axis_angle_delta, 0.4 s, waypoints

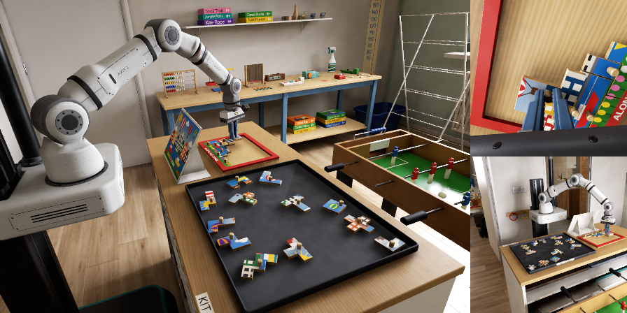R 648 307 62, 0 0 -100, -90 -43 0, 10. Base. Camera 235 -860 536, 30 85 -42, 93 -36 -5

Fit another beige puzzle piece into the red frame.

position: 0.0 0.0 -1.1; rotation: 0.46 0.89 -0.04 0.5; gripper: 0.0
